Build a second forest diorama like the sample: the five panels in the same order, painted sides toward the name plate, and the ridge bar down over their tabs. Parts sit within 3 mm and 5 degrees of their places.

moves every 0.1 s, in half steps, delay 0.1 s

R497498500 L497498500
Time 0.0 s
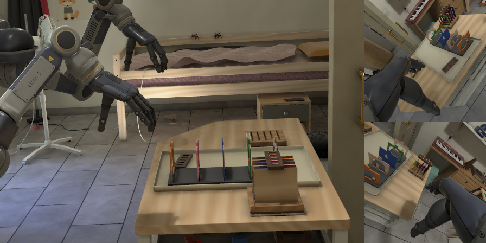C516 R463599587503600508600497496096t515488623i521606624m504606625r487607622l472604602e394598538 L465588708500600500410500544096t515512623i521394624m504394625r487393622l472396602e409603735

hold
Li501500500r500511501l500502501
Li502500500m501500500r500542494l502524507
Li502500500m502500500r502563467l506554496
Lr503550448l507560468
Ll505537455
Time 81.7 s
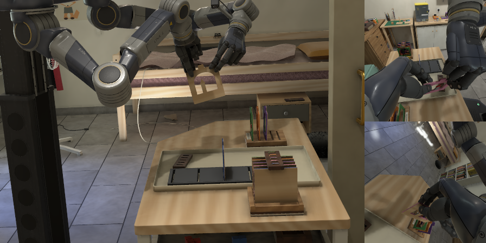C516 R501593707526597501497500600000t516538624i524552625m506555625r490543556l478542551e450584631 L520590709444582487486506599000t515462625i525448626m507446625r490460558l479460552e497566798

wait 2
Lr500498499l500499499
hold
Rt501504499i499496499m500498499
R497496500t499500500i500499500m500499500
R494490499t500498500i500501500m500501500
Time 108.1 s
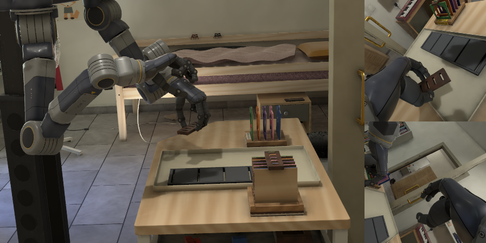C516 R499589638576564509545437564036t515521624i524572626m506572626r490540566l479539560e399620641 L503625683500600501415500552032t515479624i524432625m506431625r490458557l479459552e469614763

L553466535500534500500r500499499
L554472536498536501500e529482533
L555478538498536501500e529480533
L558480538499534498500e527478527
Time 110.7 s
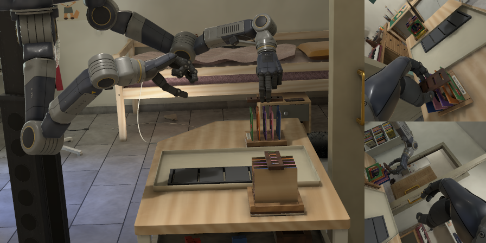C516 R499589638576564509545437564036t515521624i524572626m506572626r490540566l479539560e399620641 L558617716500600500503500600032t515479624i524432625m506432625r490458556l478459551e496584774

hold
L498510501500502500500
L498520501500502497500
L497520502
L497514502
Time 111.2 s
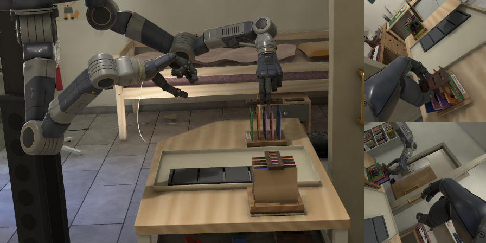C516 R499589638576564509545437564036t515521624i524572626m506572626r490540566l479539560e399620641 L558620716501600500504500600032t515479624i524432625m506432625r490458556l478459551e495586774

L494508502
L490504500
L490500500
L491500502
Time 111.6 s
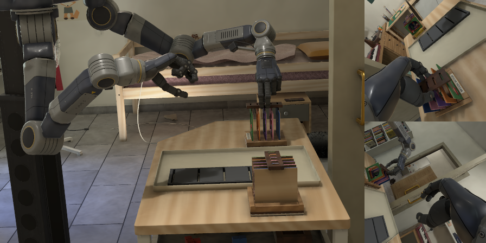C516 R499589638576564509545437564036t515521624i524572626m506572626r490540566l479539560e399620641 L557622716502600500504500600032t515479624i524432625m506432625r490458556l478459551e494588775

L497500502
L504502502
L508502501
L510500500
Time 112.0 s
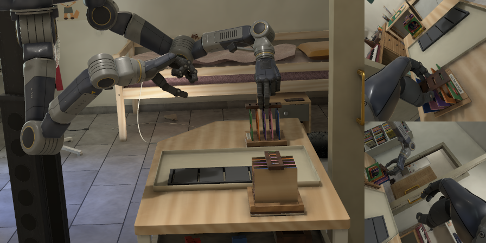C516 R499589638576564509545437564036t515521624i524572626m506572626r490540566l479539560e399620641 L558623716502600500504500600032t515479624i524432625m506432625r490458556l478459551e494588775

L506498501500500503500
L500500500499500506500
L496500501499500506500
L491500502t499492499m500505498
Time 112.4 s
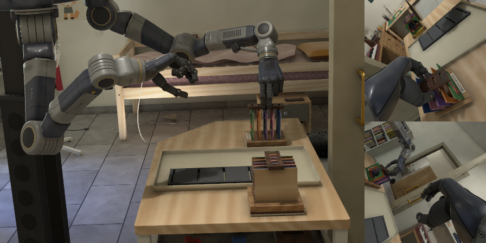C516 R499589638576564509545437564036t515521624i524572626m506572626r490540566l479539560e399620641 L559623716499600500504500600032t515479624i524432625m506432625r490458556l478459551e495585773

hold
L497500502501500502500
hold
hold
